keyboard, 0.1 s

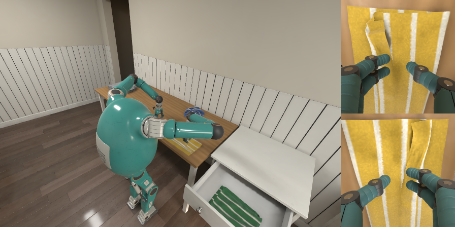R 186 811 907, 1 100 -1, -71 0 -71, 25, tips 0 -21 145, 12 21 147, -12 21 146. L -79 811 1176, 0 100 -1, 70 0 71, 25, tips 0 22 145, 12 -21 147, -12 -21 147. Base. Camera 1666, 2 52 85, 100 -5 0

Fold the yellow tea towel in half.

R> w1 L> d1
